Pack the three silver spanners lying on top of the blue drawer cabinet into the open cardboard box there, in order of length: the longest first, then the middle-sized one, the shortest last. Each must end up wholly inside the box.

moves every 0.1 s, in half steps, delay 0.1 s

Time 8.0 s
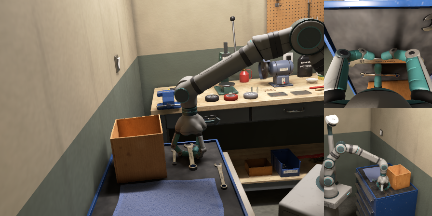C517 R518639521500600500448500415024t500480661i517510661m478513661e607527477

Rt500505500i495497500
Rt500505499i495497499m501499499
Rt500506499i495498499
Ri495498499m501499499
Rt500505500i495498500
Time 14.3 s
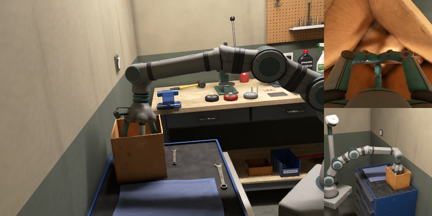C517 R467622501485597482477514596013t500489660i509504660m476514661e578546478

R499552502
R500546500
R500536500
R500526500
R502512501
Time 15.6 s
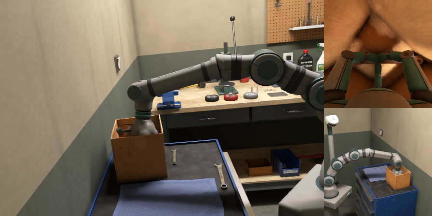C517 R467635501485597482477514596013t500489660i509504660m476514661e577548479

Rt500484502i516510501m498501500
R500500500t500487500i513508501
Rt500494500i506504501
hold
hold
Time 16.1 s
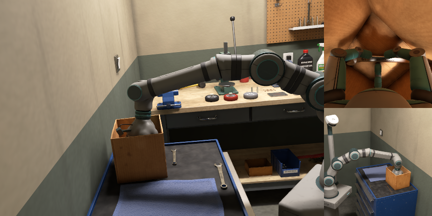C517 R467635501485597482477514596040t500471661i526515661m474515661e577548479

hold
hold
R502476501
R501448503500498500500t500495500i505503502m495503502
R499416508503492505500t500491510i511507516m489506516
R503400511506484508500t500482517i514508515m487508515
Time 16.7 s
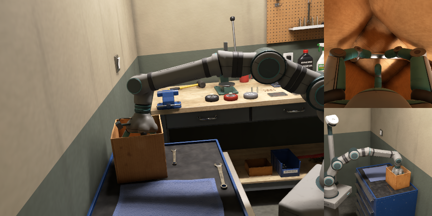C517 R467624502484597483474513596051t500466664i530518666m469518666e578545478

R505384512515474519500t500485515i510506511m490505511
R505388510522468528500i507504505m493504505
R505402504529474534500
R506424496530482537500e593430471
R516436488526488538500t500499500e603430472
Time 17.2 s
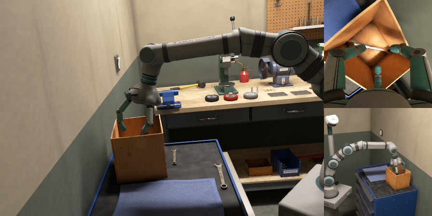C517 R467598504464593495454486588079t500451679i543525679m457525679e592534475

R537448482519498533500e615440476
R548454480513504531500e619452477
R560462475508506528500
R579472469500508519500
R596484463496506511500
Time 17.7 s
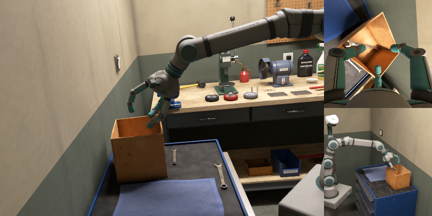C517 R481583498437577508463461584080t500450679i543525679m457525679e630518468

R603514461497504503500
R601542461496504494500
R594560463496502486500
R589568463496500480500
R585572464495502471500
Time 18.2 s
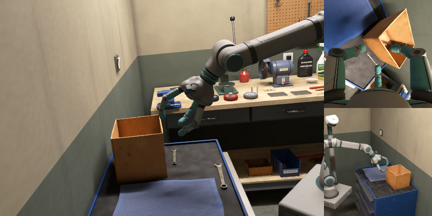C517 R506593488440579507464465586080t500450679i543525679m457525679e652519467

R583572464493502462500
R579572464491502449500
R571572468492502441500
R559572473492502441500
R547568477492500445500
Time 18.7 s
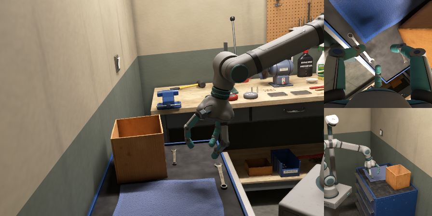C517 R531615478482598502456490589080t500450679i543525679m457525679e647519468

R528560486495500463500
R513546494498500480500
R505526497
hold
hold
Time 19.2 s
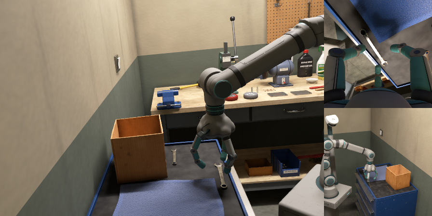C517 R536626476500600500455500589080t500450679i543525679m457525679e636519467

hold
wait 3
R499518502
R497536503
R499542504500502500500
R497536501
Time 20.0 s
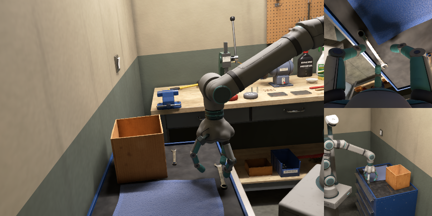C517 R535632476500600500455500589080t500450679i543525679m457525679e633519467

R489520501
R479508500
R475508500
R477504501
R489492501m503503501
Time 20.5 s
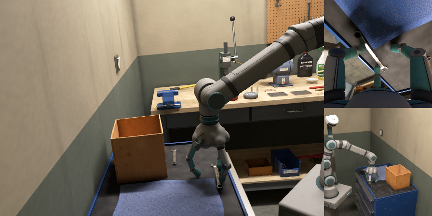C517 R531633477501600501456499590081t500450679i543525679m455523678e628520466

R502480501t500506497i495497498m506500501
R512478502t500513487i490494488m510495489
R516486501m510493487
R518492502t500511487i489494486m510493484
R516492503t500506495i498499499m501499500
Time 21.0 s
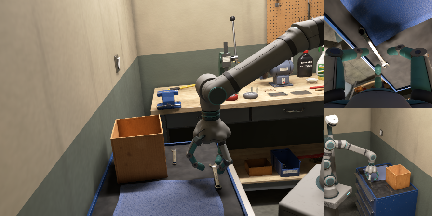C517 R533630477500600500455500590056t500463667i533519668m468519668e631519466

R510496503t500505498i493496498m506497500
R504498501t500498500i498498496m503498496
Rt500498498i499499495m502499494
Rt500499498i501500497
Rt500502498i499500499m500500499
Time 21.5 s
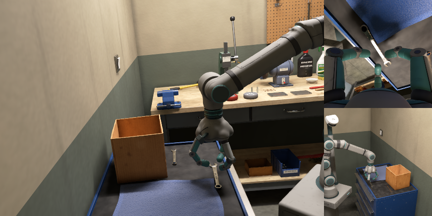C517 R534629477500600500455500590045t500466662i527516661m473516662e634519467

Ri499500499
Rt500502499i494496496m507496496
Ri499500500m501499500
Rt500501499i496498499m504498498
Rt500501500i502501502m498501501
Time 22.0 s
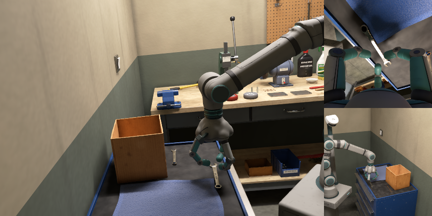C517 R534629477500600500455500590038t500469660i524514660m476514660e633519467

R500504500i502501501m498501501
R501524498
R501544498
R501546498
R503538499
R502522501
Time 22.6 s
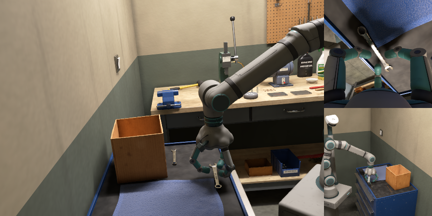C517 R534637477500600500455500590041t500470660i526515661m474515661e630520466

R500506500
hold
R500502500500498500500t500500501
hold
Ri501500501m500501501
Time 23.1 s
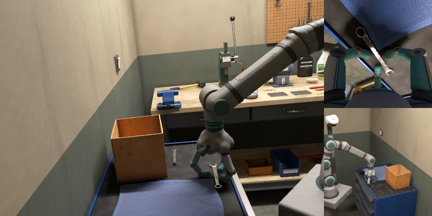C517 R535639477500600500455500589041t500470661i526515660m474515661e629520466

hold
Rt500499501
Rt500505500i496498500m504498500
R500502500
Ri496498500m504498500
Rt500504500i496498500m504498500
Ri496498500m504498500
Rt500503500i496498500m504498500
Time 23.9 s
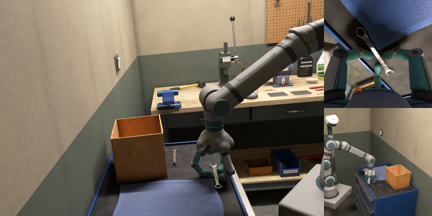C517 R535639477500600500455500589031t500475660i522513660m478512661e629520466

Rt500504500i496498500m504498500
Ri496498500m504498500
Rt500504501i496498501m504498501
Rt500504501i499499501m504498501
Rt500504500i501500500m504498500
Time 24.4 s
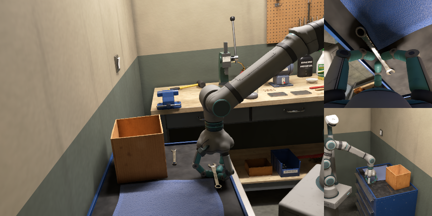C517 R535639477500600500455500589019t500481661i517510661m484509661e629520466

Rt500505500m505497500
Rt500505500m505498500
Rt500505500m505498500
Rt500505500m505498500
Rt500506500m505498500
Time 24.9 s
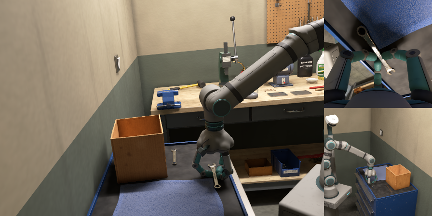C517 R535639477500600500455500589012t500487661i519511661m489506661e629520466

Rt500506499m505498499
Rt500502498i497497498m503499497
Rt500502496i494496496m505498495
hold
Rt500503498
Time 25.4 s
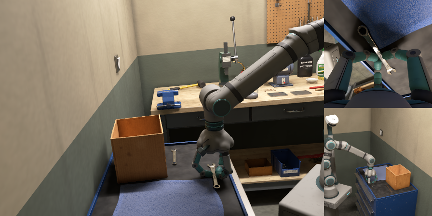C517 R535639477500600500455500589009t500490661i519512661m491504661e629520466

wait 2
R500496500
R500486500
R500474500499500502500
R496462501500500506500
R487450506501502515500
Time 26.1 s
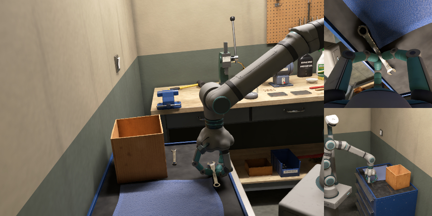C517 R534635477499600500455500589008t500490661i519511661m491504660e633519467

R480440510504502528500
R467436517503502543500
R455432521504504552500
R448426525504506552500
R440424529505506550500
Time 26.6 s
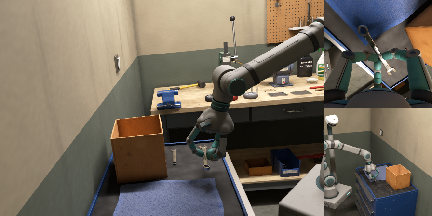C517 R524618481464593503461482590008t500490661i519511661m491504660e653520468

R435422532504504541500
R431422531502504532500
R429422532503506524500
R428426534503506518500
R421434536
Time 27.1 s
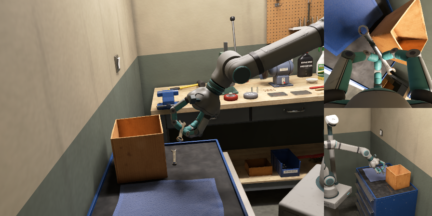C517 R505596490437577508473469591008t500490660i519511661m491504660e651519467

R416446538501504503500
R415462536503506497500
R422476534502504492500
R441492525501502492500
R462496515500502494500
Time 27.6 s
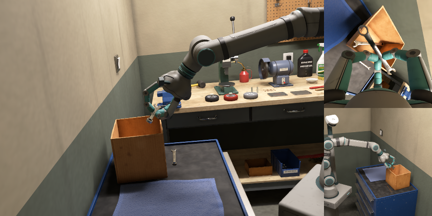C517 R484585499439578511476468592008t500490660i519511661m491504660e632519468

R481498507501500496500
hold
hold
hold
hold
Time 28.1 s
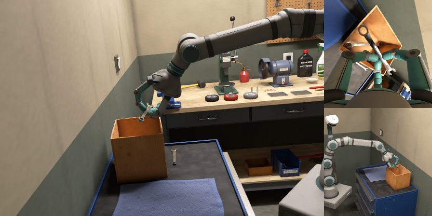C517 R479585502442580512475468592008t500490660i519511661m491504660e624519468

hold
hold
R482498503502502507500
R464500507
R455508511498500493500
R450516511492500479500
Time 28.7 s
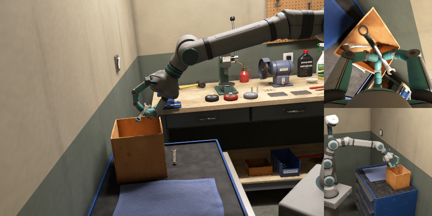C517 R475585502439578513477467591008t500490660i519511661m491504660e622520468

R462530509489498469500
R479542506489496463500
R489550507489494461500
R496570505488494458500
R503590503489494456500
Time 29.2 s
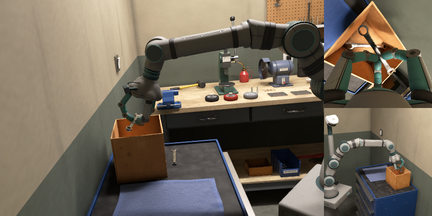C517 R468595504465594504467484593008t500490660i519511661m491504660e595529472

R507600504492498460500
R508598502496500467500
R508590501499502477500
R508584501501502484500
R504566501503502490500
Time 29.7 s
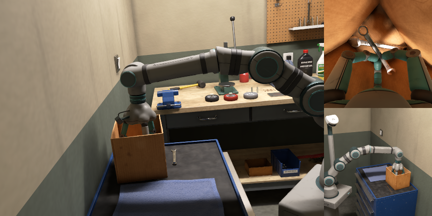C517 R471624505500600497463503593008t500490660i519511661m491504660e572548476

R503552499502502494500
R503536499503500499500
R502526501
R500510500
R500502500
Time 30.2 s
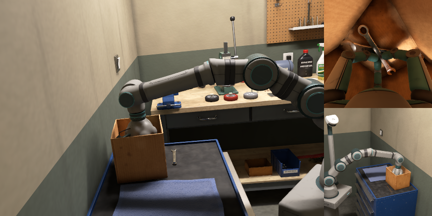C517 R471635505504600499464503593008t500490660i519511661m491504660e571550476

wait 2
Rt500500499i496497497m502500498
Rt500492500i500500498m494504499
Rt500485500i505503499m486509500
Rt500484501i507504500m484510501
Rt500487500m487508501
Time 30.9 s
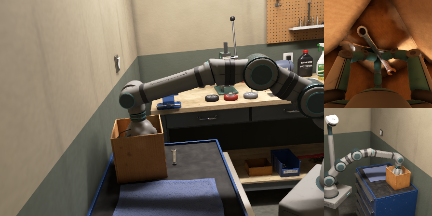C517 R471635505504600499464502593023t500480660i521512660m483509660e571550476

Rt500493500m494504501
Rt500497500
hold
hold
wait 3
R500480500
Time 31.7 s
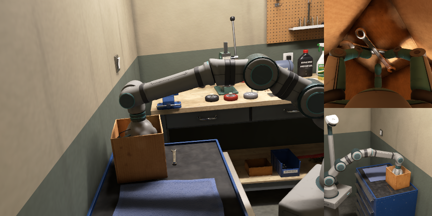C517 R471635505504600499464502593040t500470661i526515661m475515661e571550476

R499454502498498499500t500496501i505503502m495503502
R497424503501492504500t500491511i512506516m488507516
R497404503503488511500t500472518i521512516m479512516
R496390501505482523500t500464515i530517513m470517513
R496392501509476530500t500470507i525514505m475514505
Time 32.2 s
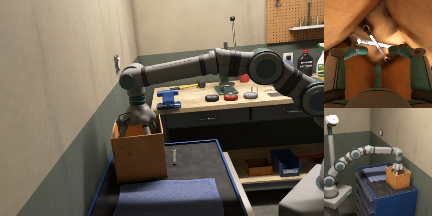C517 R470614505494600501455497589089t500444678i546527677m454527677e577543475

R497402501511478537500
R503418505513482540500
R511426506514484540500e603430487
R521430507514486540500
R529434507515486538500
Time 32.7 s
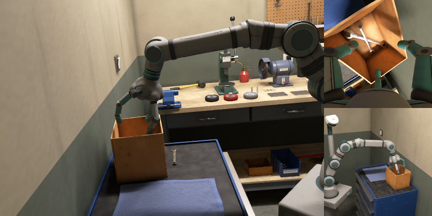C517 R470593507462592508446471579124t500428679i562536679m438536679e597528472

R548436515519480531500
R570448523526474523500
R586468525531468514500
R593506525538462500500
R592536527540458487500
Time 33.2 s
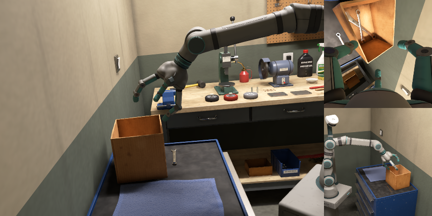C517 R487579512439578515439442553124t500428679i562536679m438536679e629518469

R586554527534458479500
R570570523523460467500
R553580519512464456500
R531590516499470449500
R510596514492478447500
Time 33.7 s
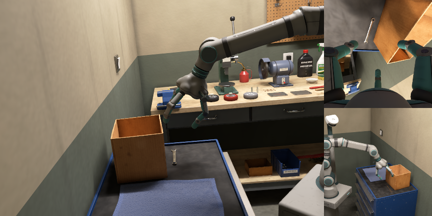C517 R508600519460591510409459509124t500428679i562536679m438536679e633517469

R499598510491484451500
R494594506489490461500
R495578503493496477500
R497558501497498489500
R500532500
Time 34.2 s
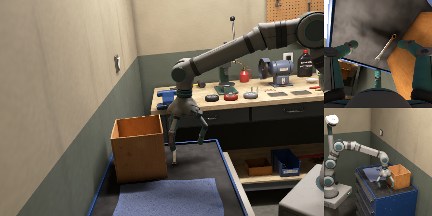C517 R508624520489599501401489502124t500428679i562536679m438536679e609523476

hold
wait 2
R500500500
hold
hold
R500502500498500499500
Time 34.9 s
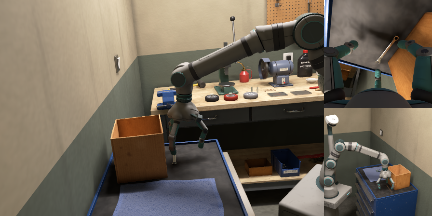C517 R509625520489599501401489502124t500428679i562536679m438536679e609523476

R498516499498502493500
R496532499499502489500
R496542499499502489500
R500538500500500494500
R509522499
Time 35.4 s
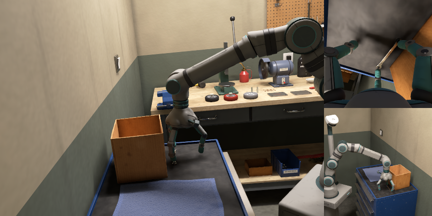C517 R508633520496600500400496503124t500428679i562535679m438536679e602526477

R521510498501500498500
R528508498
R530508499
R530506499i499496501
R530506499i499495501
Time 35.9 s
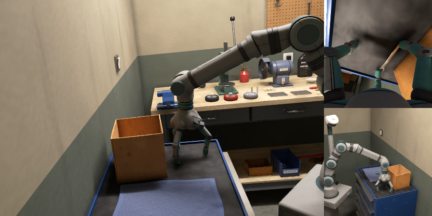C517 R514633520496600499400496504126t500428679i563539679m438536679e607524477

R530506499i498494501
R528504498
R519492500i498493500
R508482501t500505500i495494500m505497500
R497482501t500511500i489495500m510494500
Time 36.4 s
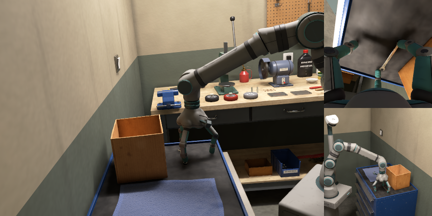C517 R519632519497600499400497504123t500428679i562533679m438536679e611523476

R491490501501500498500t500511500i489496500m510494500
R487498500t500511500i489495500m510494500
R485498500t500512500i489494500m511494500
R485496500t500512500i489494500m511494500
R483496501501500498500t500512496i489494495m511494496
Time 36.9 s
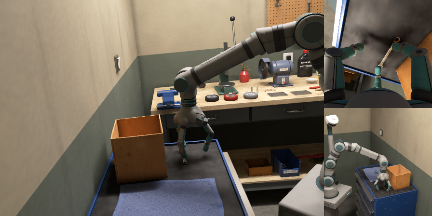C517 R516630519498600500400498504084t500448679i545525679m455526679e609524476

R483498501t500513490i489494489m511493490
R483498501t500511488i490494486m510494488
R484498499t500512486i490494487m511494486
R484498499t500510492i498499498m504498497
R483496501501500498500t500501500i498499500m502499500
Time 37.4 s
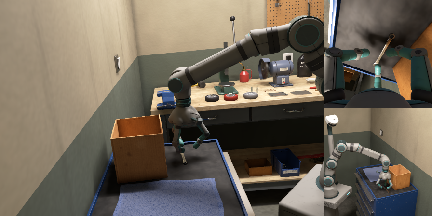C517 R511630519499600500400499504046t500468663i529517664m471517664e604525477

R485498501t500495504i498499498m502499497
R487498500t500499498i498499496m501499495
R492496499t500501496m501499496
R496498501t500503496i497499499m502499499
Rt500503498
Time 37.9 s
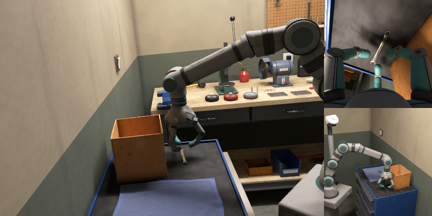C517 R508629520500600500400500504045t500467661i527516661m472516661e601527477

Rt500503499
Rt500502500
hold
Rt500501501
Rt500501500
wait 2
R499510497498494499500
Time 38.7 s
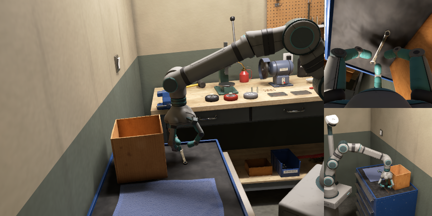C517 R508629520500600500400500504039t500471661i525515661m474515661e601527477

R495522496498486499500
R494534498500484500500
R494538498500486500500
R496536499500492500500
R500528500
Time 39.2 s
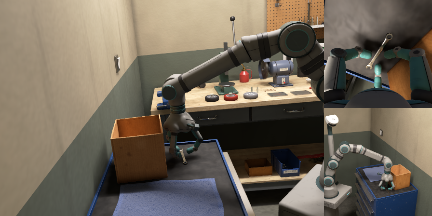C517 R507638519500600499400500492039t500471661i525515661m474515661e598529478

R500514500
hold
hold
Ri501500500
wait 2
Rt500505500i496498500m504498500
hold
R503502499i496498500m504498500
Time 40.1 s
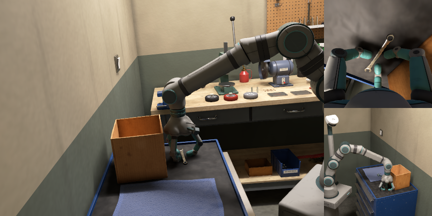C517 R507639519500600499400500492032t500475661i523513661m477513661e597529478

Rt500504500i496498500m504498500
Ri496498500m504498500
Rt500504500i496498500m504498500
Rt500504500i496498500m504498500
Rt500504500i496497500m504498500
